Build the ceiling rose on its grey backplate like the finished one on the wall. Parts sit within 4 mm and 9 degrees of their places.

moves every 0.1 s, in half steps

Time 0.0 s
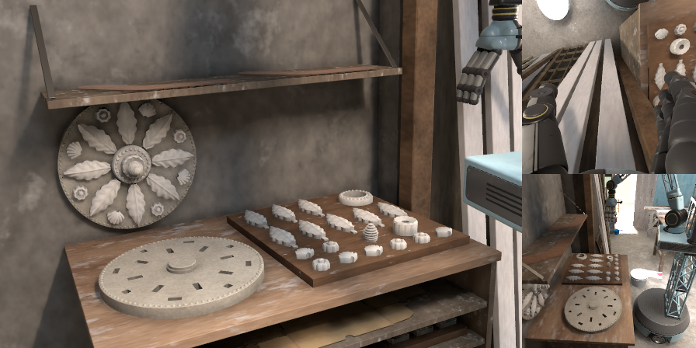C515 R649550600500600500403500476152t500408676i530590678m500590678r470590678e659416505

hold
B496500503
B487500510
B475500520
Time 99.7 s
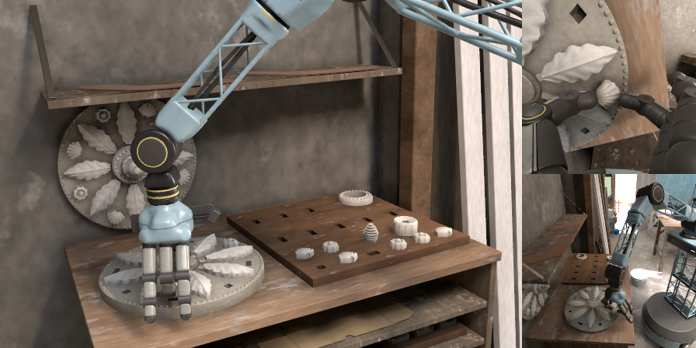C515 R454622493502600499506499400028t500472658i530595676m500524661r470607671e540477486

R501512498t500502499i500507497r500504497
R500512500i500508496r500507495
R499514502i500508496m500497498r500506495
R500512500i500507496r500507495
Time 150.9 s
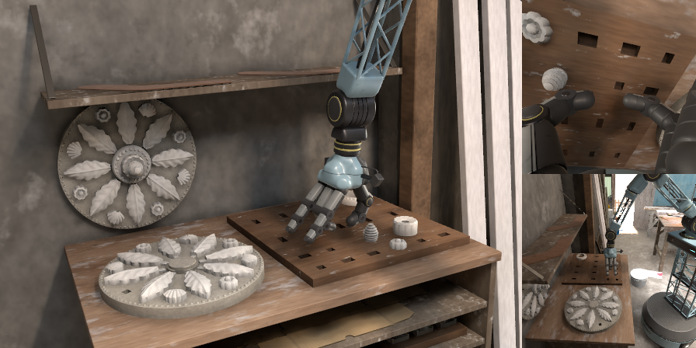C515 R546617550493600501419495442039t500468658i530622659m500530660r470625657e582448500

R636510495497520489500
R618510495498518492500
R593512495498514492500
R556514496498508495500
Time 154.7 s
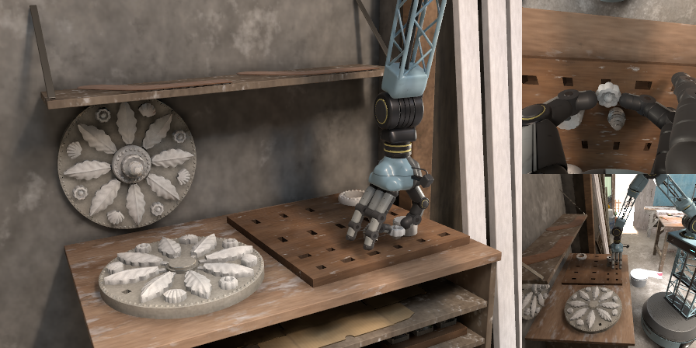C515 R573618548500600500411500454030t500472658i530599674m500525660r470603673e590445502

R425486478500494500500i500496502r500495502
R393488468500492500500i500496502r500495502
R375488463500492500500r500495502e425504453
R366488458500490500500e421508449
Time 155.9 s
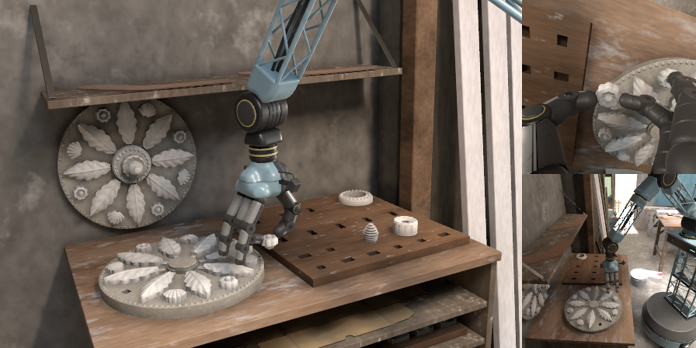C515 R497612524501600500421501438030t500472658i530595677m500525660r470594676e550453475

R365500460500490500500
R365502460500490500500
R365502460501490503500
R364504457501490503500
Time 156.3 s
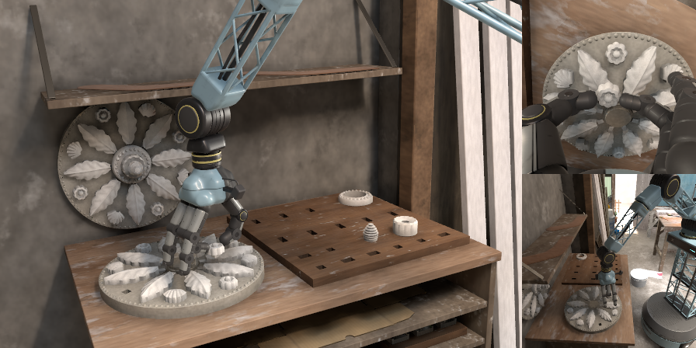C515 R469612516501600500426501433030t500472658i530595677m500525660r470594676e538464469

R364504457502490501500
R365508460502492501500
R369514460501492503500e443590474
R387524465499492502500e449594480
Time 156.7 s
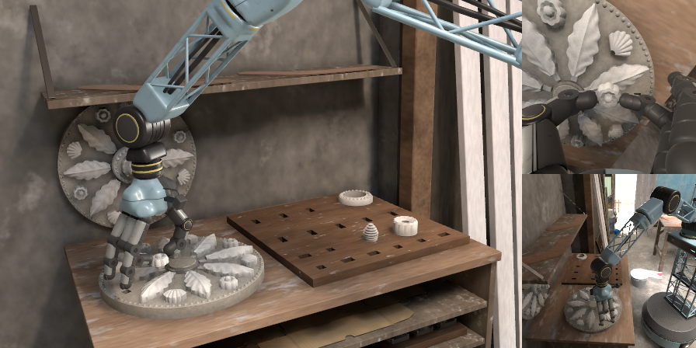C515 R441614507501600500430501428030t500472658i530595677m500525660r470594676e526481463

R410534473499492502500
R442536485
R472530494501498503500
R490516497
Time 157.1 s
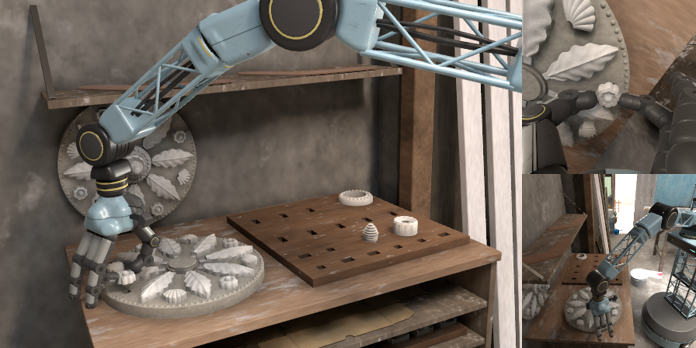C515 R428621503502600500433501426030t500472658i530595677m500525660r470594676e520496462

hold
hold
hold
R501504503m500491496
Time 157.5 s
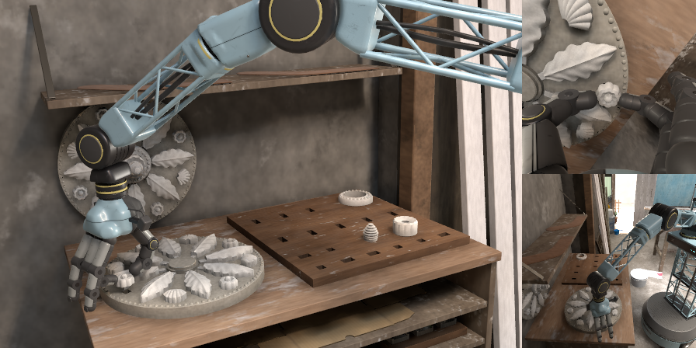C515 R427621502501600500433501426030t500472658i530595677m500525660r470594676e520496461

R504508502t500505498m500493497
R504510502t500504499m500494498
R502510501t500503499i500502499m500495498r500502499
R500512500i500504498r500505498
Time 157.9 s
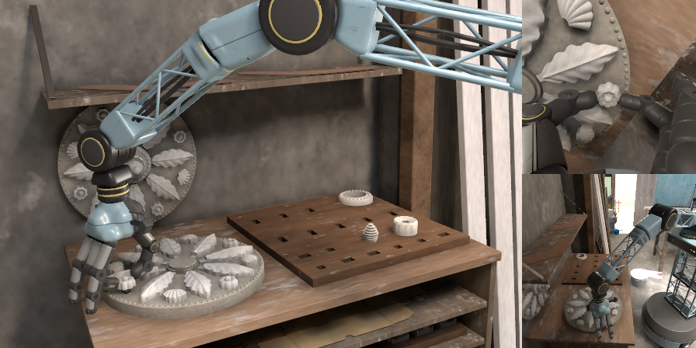C515 R428623503501600500433501426030t500471658i530595677m500525660r470595676e519497462

R500514500i500507496m500496499r500507497
R500512500t500502499i500508496r500508496
R500512500i500508496r500508496
Ri500507496m500497499r500507496
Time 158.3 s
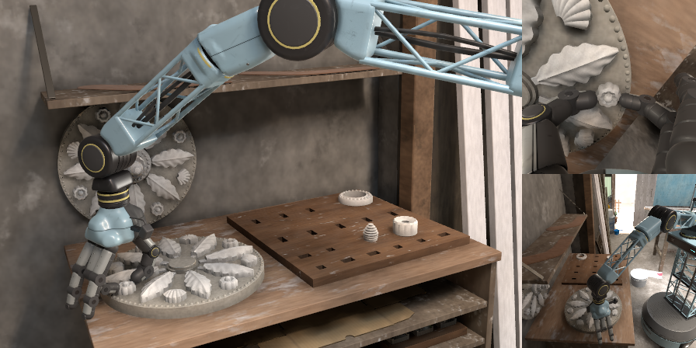C515 R428626503501600500433501426030t500471658i530603672m500525660r470603672e519499462

Ri500506496r500506497
Ri500505497r500504497
Ri500504498r500503498
Ri500502499m500498499
R502500501t500501500i500498501m500499500r500500501
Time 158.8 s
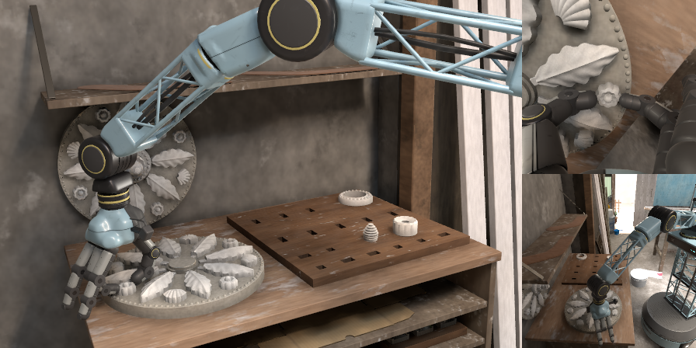C515 R428626503500600500433501426030t500471658i530611668m500525660r470610668e519499462

R501498503t500499500m500501500r500499501
Ri500498501
R499496502t500498500m500501500
R502482501t500498500m500501500
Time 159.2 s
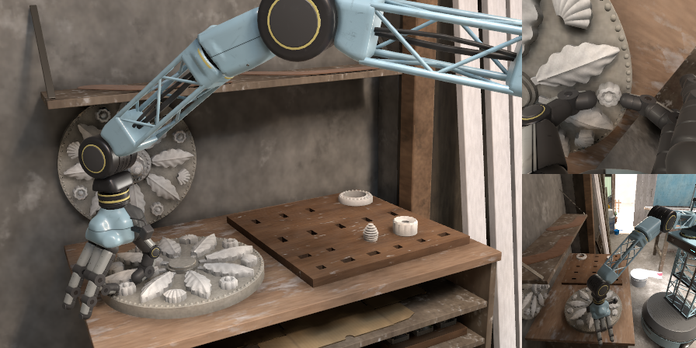C515 R428626503501600500433501426032t500471658i530608669m500526660r470609669e519499462

R504466502m500501500
R510456510t500496500i500508495m500505500r500508494
R521456520502502501500t500493501i500512492m500508500r500512491
R545460542504504502500t500490506i500513491m500511505r500512491
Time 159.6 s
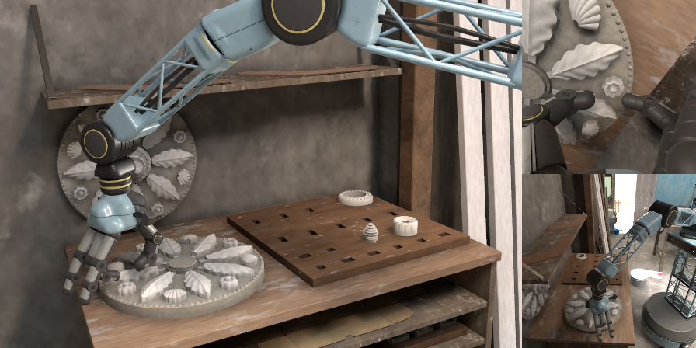C515 R430619505500600501433501426039t500467658i530615665m500530660r470615665e521492463

R568462563505504503500t500489511i500509493m500511510r500509493
R588474585505506503500t500489514m500512514r500505496
R598488593505506503500t500490512i500503497m500511512e543442534
R603496596505506503500t500490508i500502498m500510508r500501499e543450539
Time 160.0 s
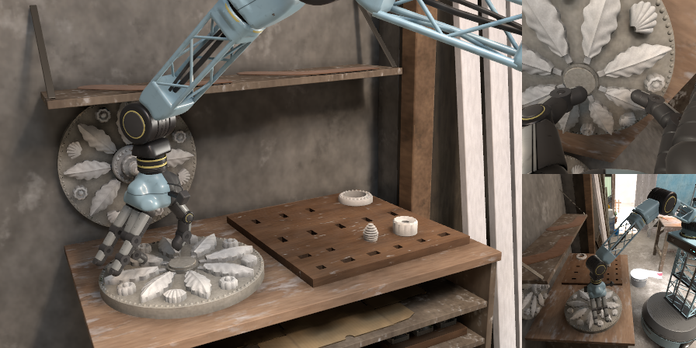C515 R446613521498600505430502429069t500454672i530623659m500546675r470624658e529479469

R605496597507506504500t500490503m500510503e545454542
R604496598507508504500t500489501m500510501e546460545
R605500601507508504500t500489499m500511500r500502498e548466546
R603498600506506506500t500487499m500511500e549470549
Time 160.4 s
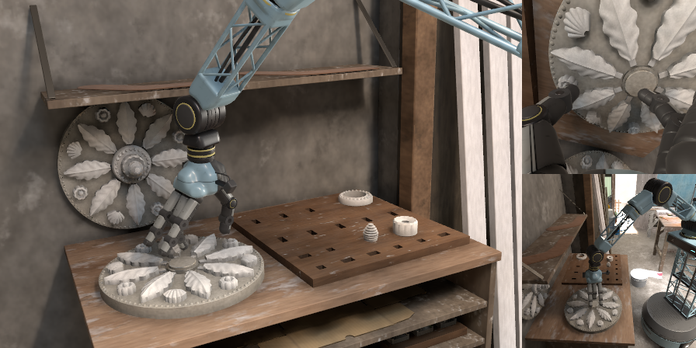C515 R467613541495599510426503432094t500440676i530624657m500558678r470623659e539470478

R604500598506506506500m500509500
R604498598507508504500t500494500
R605502597505508503500
R602502597505506503500
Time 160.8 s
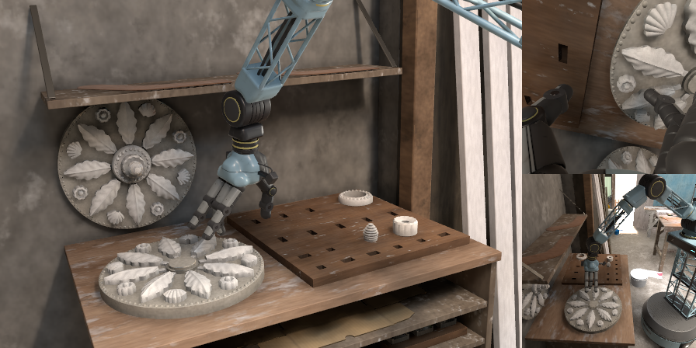C515 R488613562492599514423503436111t500432676i530624657m500566678r470623659e550465489

R604502598506506506500
R604502598508506506500
R605504597506508506500e559498554
R605504597506508506500
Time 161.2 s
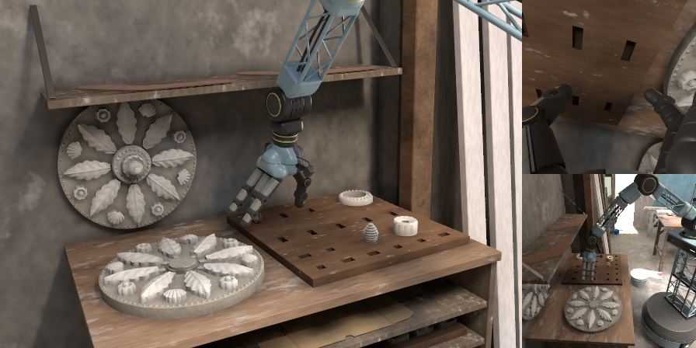C515 R510613582489598519420502440112t500431676i530624657m500566678r470623659e563464502

R604506598506506506500
R604506598506506506500
R604506598506506506500
R602506597506506506500
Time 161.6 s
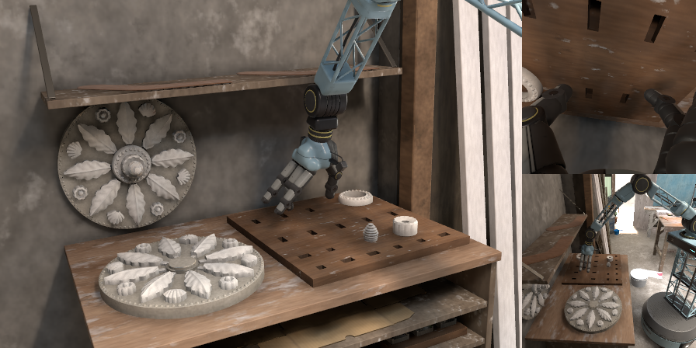C515 R531615603486596523417501444112t500431676i530624657m500566678r470623659e578466514

R602506597506506506500
R600508594506506506500e569524548
R591508585506506506500e565526544
R576504570506506506500
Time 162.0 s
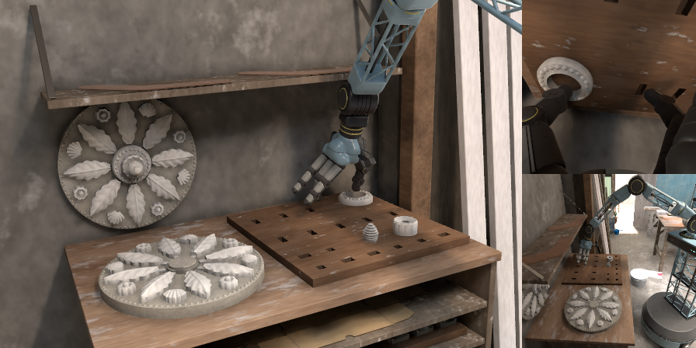C515 R551616623483595527415500447112t500431676i530624657m500566678r470623659e593471525

R564504559504504505500
R550502547505504503500
R536500535
R523498521502502501500
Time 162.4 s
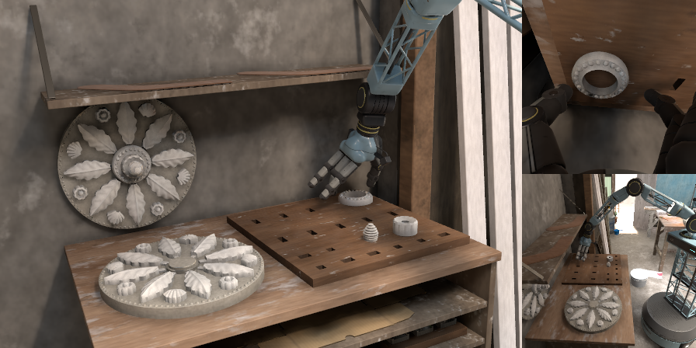C515 R561617633482594530414500450112t500431676i530624657m500566678r470623659e602475530

R514498512
R506500506
hold
hold
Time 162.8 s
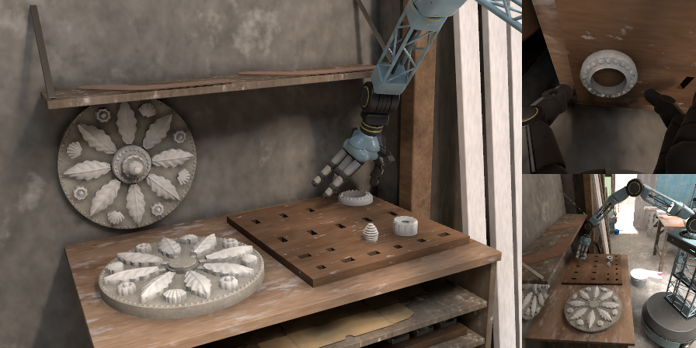C515 R563617635482593531413500450112t500431676i530624657m500566678r470623659e604476531

hold
R498510499502500501500
R496520498
R497524496
R498520499
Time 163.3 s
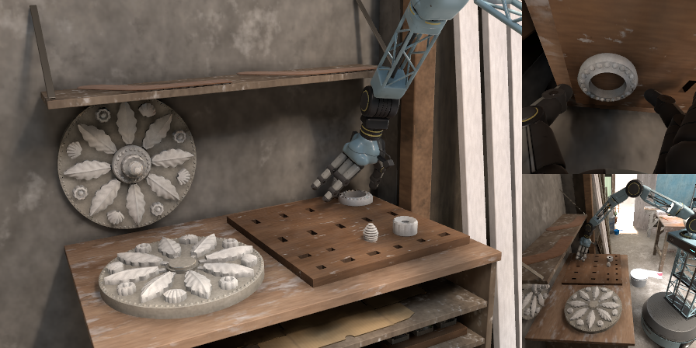C515 R563620635482593531413500450112t500431676i530624657m500566678r470623659e603478532

R501518498
R500514500t500504500m500498500r500502498
R500508500t500507500m500495500
R500504500t500510500m500491500
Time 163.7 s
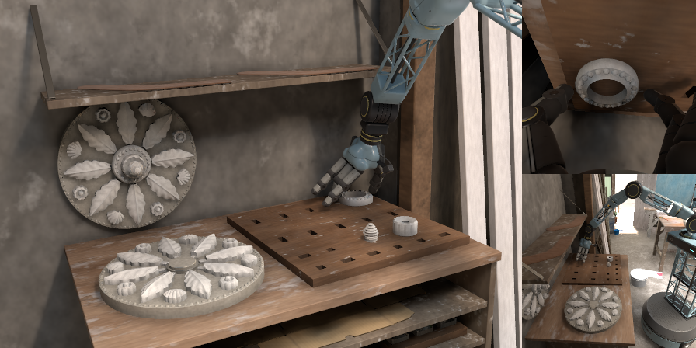C515 R563623635482593531413500450107t500434676i530624657m500565678r470623659e603480533

Rt500510500m500489500
Rt500508500m500490500
Rt500495500m500499500
Rt500499500i500498502m500492500r500501499
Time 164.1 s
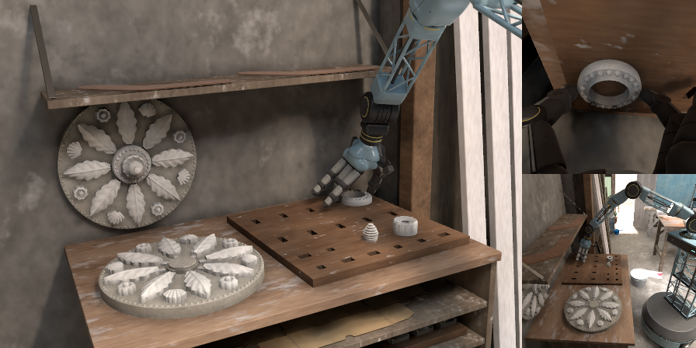C515 R563623635482593531413500450096t500439676i530624657m500559678r470622659e603480533

Rt500505501i500493506m500485500r500497503
Rt500510500m500481499r500493506
R500496500i500492506m500484499r500491507
R500490500t500515500i500492506m500480498r500491507
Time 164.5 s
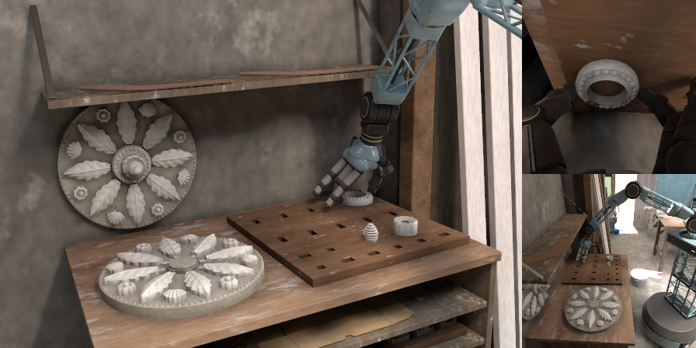C515 R563623635482593531413500450094t500438676i530617663m500554678r470616664e603480533

R500484500i500492506r500493505
R501478498i500492505r500495503
R499474497i500492505
R500474500i500492505r500496502
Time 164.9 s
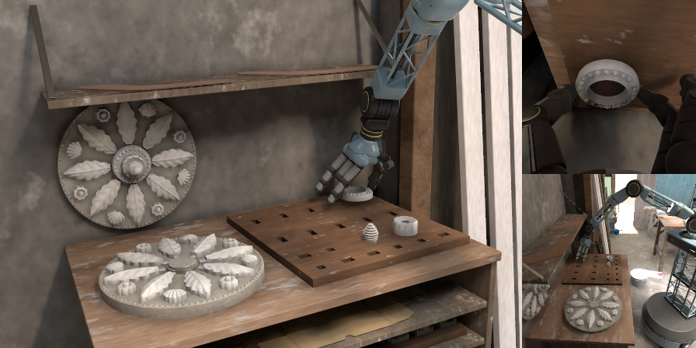C515 R563619635482593531413500450093t500438676i530607670m500554678r470608670e604477532

R500484500i500492505r500494503
Rr500493504
Ri500497501r500493504
Ri500499500r500494503
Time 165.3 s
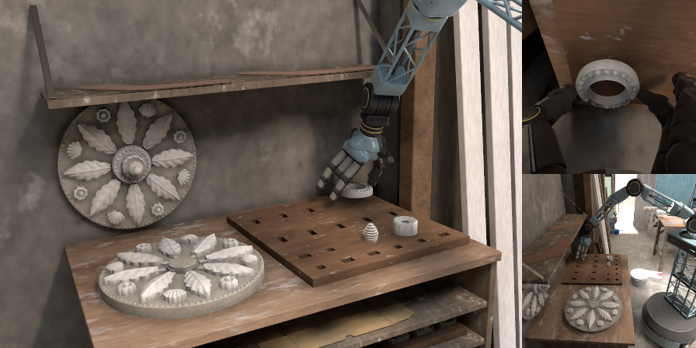C515 R563617635482593531413500450093t500438676i530600675m500555678r470601674e604476531

R498498499
R494496494i500497501
R487492486500498500500r500497501
R466490466500496500500i500496502
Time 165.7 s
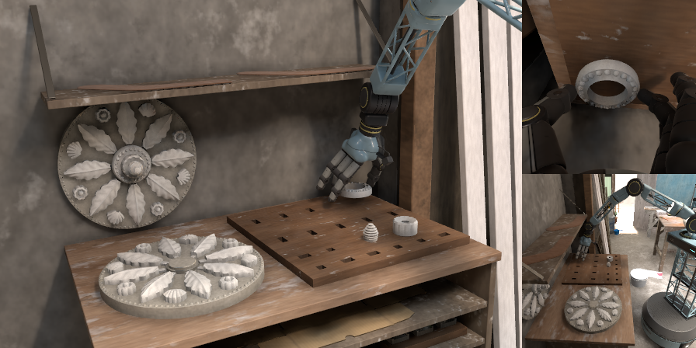C515 R562616634481593531414500450093t500439676i530597675m500555678r470597676e603475530

R442490447500496500500
R418492425500494500500e443468463
R406490412499492497500
R399490404499492497500
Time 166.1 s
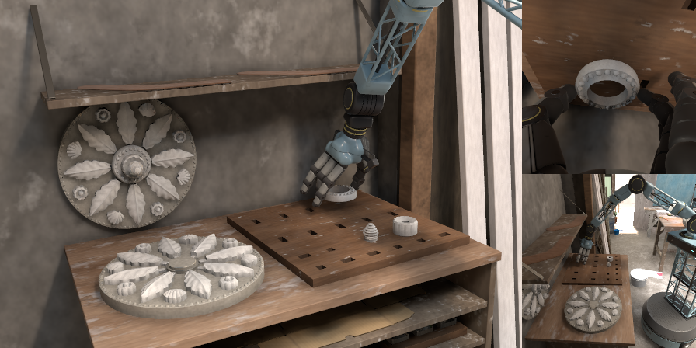C515 R547615619480593530416500446093t500438676i530595676m500555678r470595676e593469523

R397488404500492500500
R396492402500492500500
R398490403498492499500
R396492402498492499500
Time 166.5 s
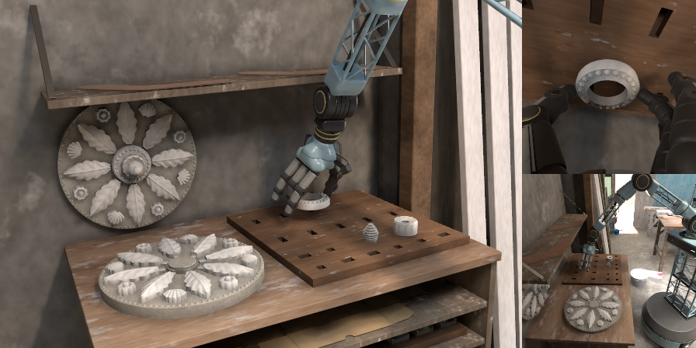C515 R526613599479593529419500441093t500438676i530595677m500555678r470595676e580462512

R395490403500490500500
R396494402498490499500e429486437
R398494403498492499500e428490435
R398494403500492500500e432492432
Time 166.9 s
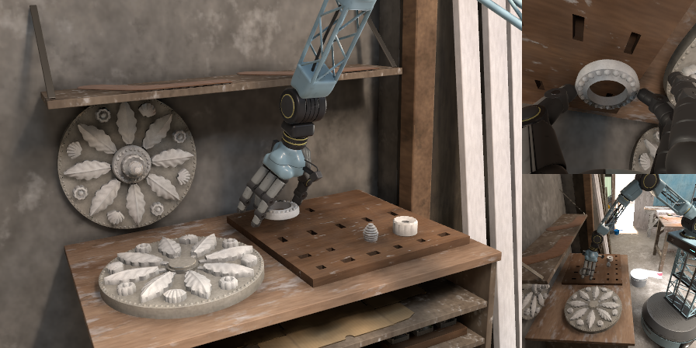C515 R505612579478594527423500436093t500438676i530595677m500555678r470595676e566459500

R397494404500492500500e435496431
R397496404500492500500e436500432
R396500402500492500500e437504430
R398502403500492500500e438508429
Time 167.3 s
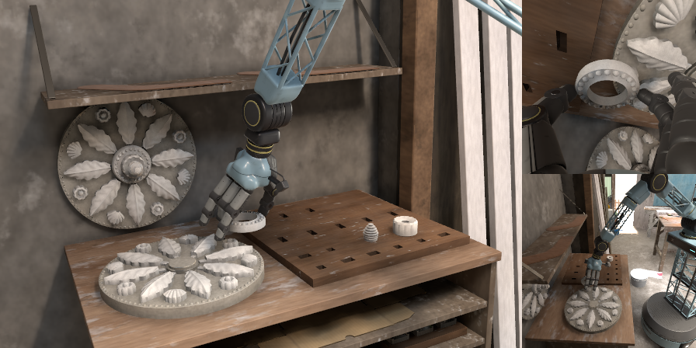C515 R483611558476594526427500432093t500438676i530595677m500555678r470595676e552459485

R398500403500490500500e441512428
R399502405500490500500
R402506407500492500500
R416508419502494501500
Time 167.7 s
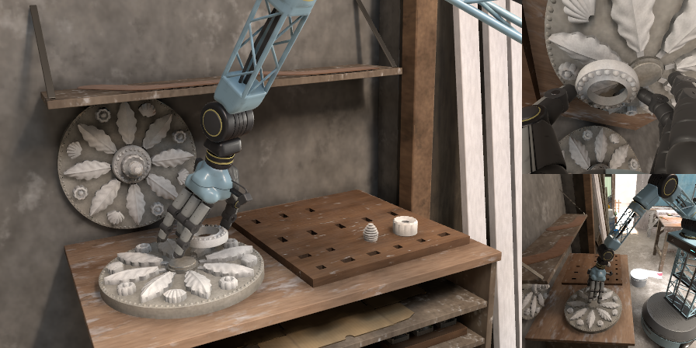C515 R463612538475594524431500428093t500438676i530595677m500555678r470595676e540462471

R433510435501494503500
R456512459
R478516482500498500500
R492512494
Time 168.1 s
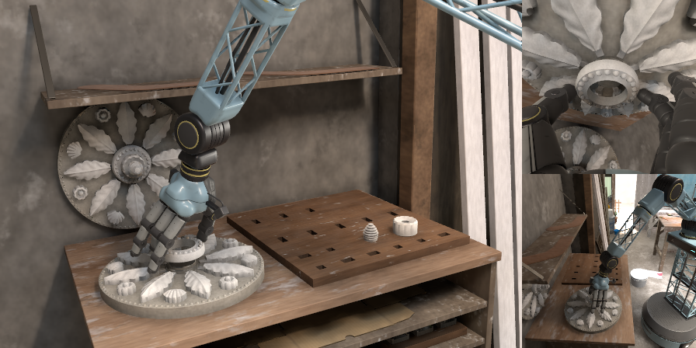C515 R452615529474593524433500426093t500438676i530595677m500555678r470595676e535466464

R498504495
hold
hold
R503510504497500501500t500512500m500482499
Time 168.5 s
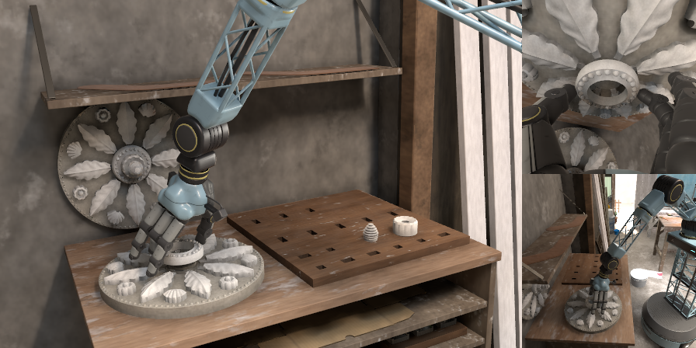C515 R452615528474593524433500426093t500438676i530595677m500555678r470595676e534467464

R504518505496500500500t500509500i500499500m500486499
R504520505t500507500m500489499
R502514501498500499500t500506500i500501499m500491500
R500508500t500505500i500503499m500492500r500503499
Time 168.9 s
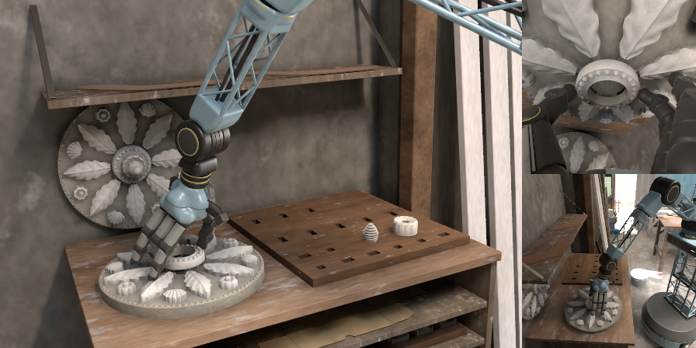C515 R453618529473594522433499426094t500438676i530595676m500555678r470595676e535469467

R500510500i500506497m500493500r500506497
R500512500t500504500i500507496r500508496
R499512497i500508496m500493500r500509495
Rt500503500i500507496m500493500r500508495
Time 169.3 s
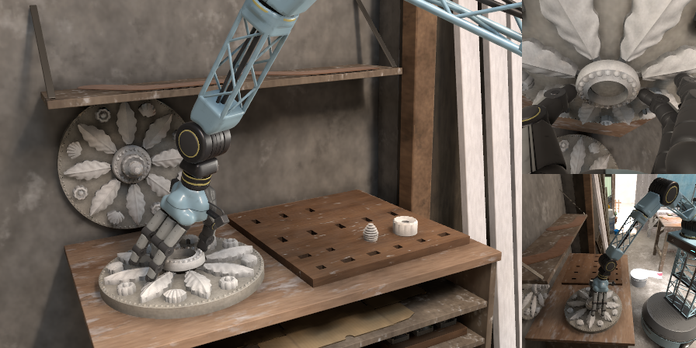C515 R453620529473594521433498426095t500438676i530603672m500556678r470602673e535470469

R499504497i500506497m500494500r500507496
R499502497i500505497r500506497
Ri500504497r500505497
Rt500503500i500502499m500496500r500502499
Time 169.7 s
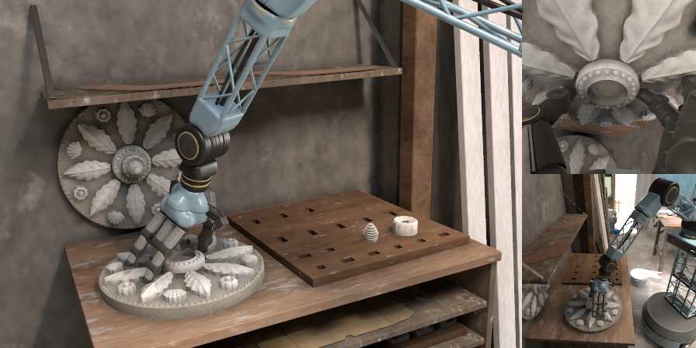C515 R452620529474594522433498426095t500437676i530610668m500556678r470611668e534470468

R501500503500500500500t500501500i500499501m500499500r500499501
R503496504t500499500i500498502m500501500r500497502
R502496505497500501500
R501494503t500498500i500498501
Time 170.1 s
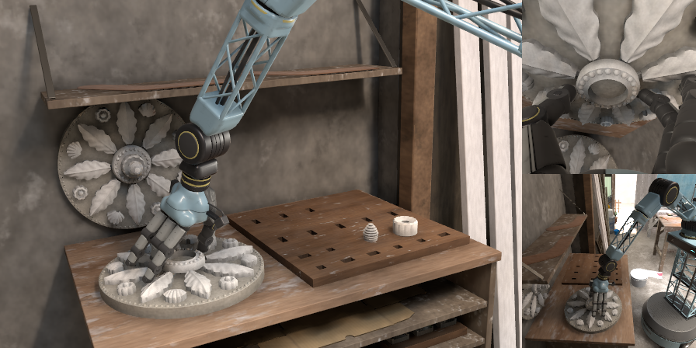C515 R453620529474594521433498426097t500437676i530610669m500558678r470609669e534470469

R504484502m500501500
R508470502
R518464505
R531470510499500497500t500499500i500508495m500504500r500508494e519472499
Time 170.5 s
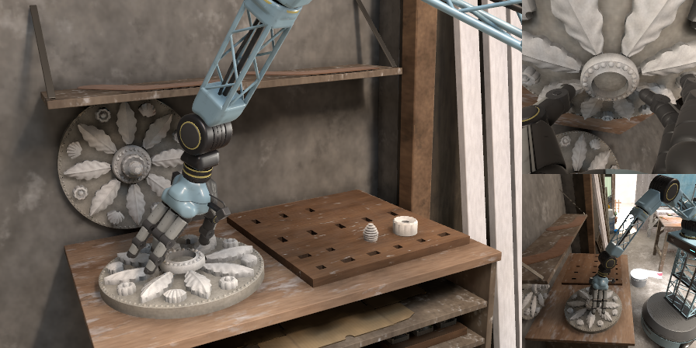C515 R454615530473594521433497426099t500436676i530608669m500558678r470608670e537466469

R559480520498498495500i500512492m500504500r500512491e530468516
R589486529497496494500i500512491m500504500r500513490e546462533
R616490537495496493500i500507494r500509493e561458548
R626494540493494492500t500503500i500505495m500498500r500506495e565460553
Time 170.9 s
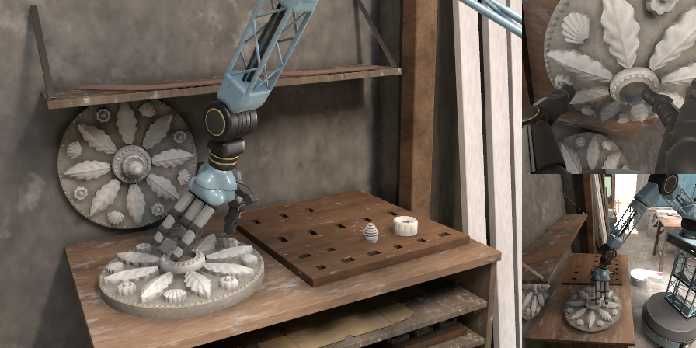C515 R468612534476595519434499425103t500435676i530620661m500562678r470620661e546458475

R627496538494494490500t500507500m500494500e568464554
R629498539494494490500t500510500m500491500e569468553
R631498540494496490500t500510500m500489500
R631498543493496492500t500508500m500489499
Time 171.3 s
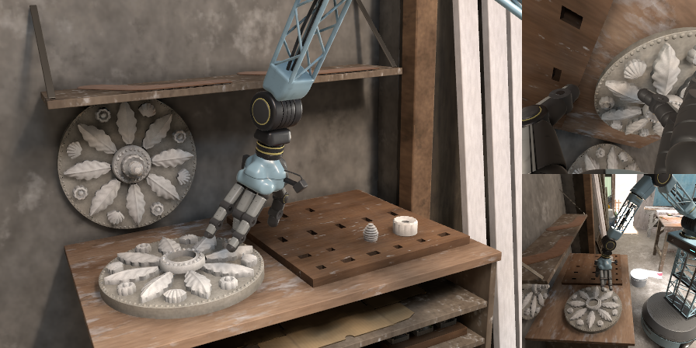C515 R498611543482597514438500422087t500444676i530619662m500554678r470624657e560451485

R631500543493496492500m500490496
R631500543493494492500t500505500m500495499
R631500540494494490500m500497497
R629502539494496490500t500504498
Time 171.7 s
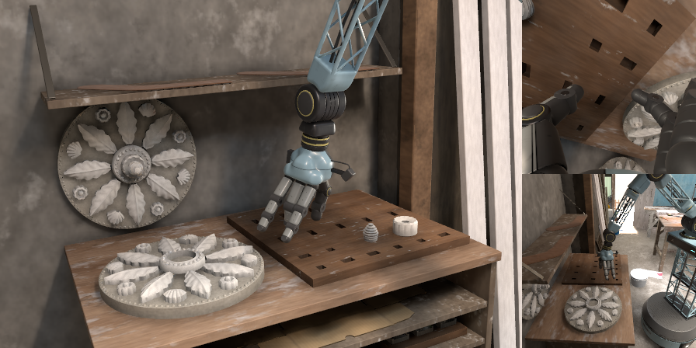C515 R525611552487599510441500419072t500449676i530619662m500545676r470624657e576447496

R630502542494496490500t500505496e563492536
R631502543493494492500t500502500m500497499e564494534
R631502540493494492500t500505501i500503498m500492498r500496504e564496534
R629504539493496492500t500501500i500506495m500499500r500501500
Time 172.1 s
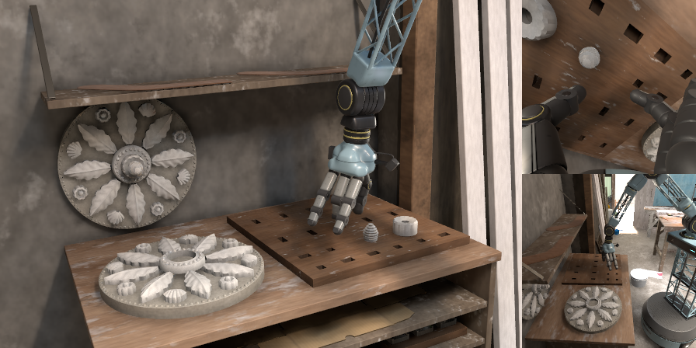C515 R552612560492600505445500417065t500453675i530619662m500541673r470624658e590446503

R629506539494496490500t500501497i500505496m500503500
R624506539494496490500i500503497
R605506533495496493500
R582508525496496495500i500502498m500501500
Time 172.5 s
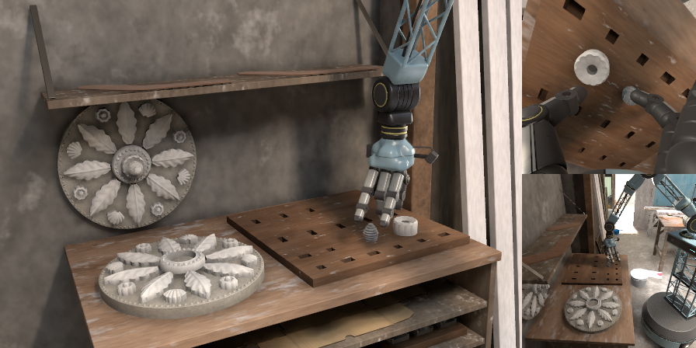C515 R577613568498600501447499415065t500455672i530622660m500543673r470624658e603446510

R551510516497498496500i500504496
R525512509
R507508504
hold
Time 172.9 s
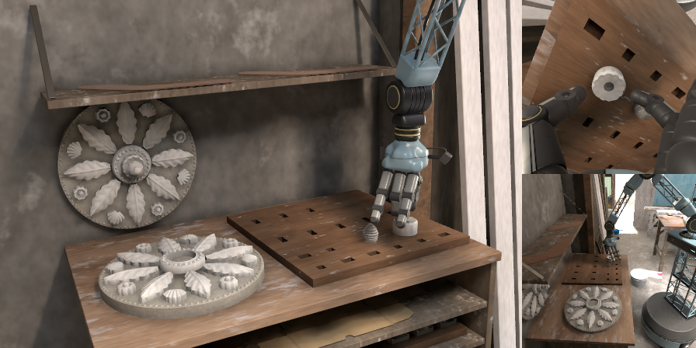C515 R584615571499600499448499415066t500454672i530622659m500543673r470624658e606448513

Ri500503497
hold
R500502500
R501512498501500498500
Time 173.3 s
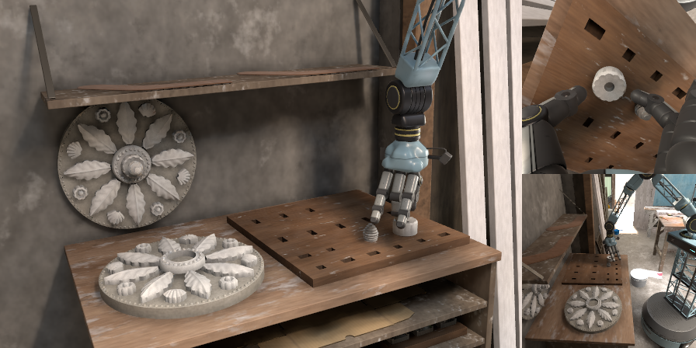C515 R584615571499600500448499415066t500454672i530621660m500543673r470624658e606448513

R499522497
R496528495
R498526499i500503497
R500520500
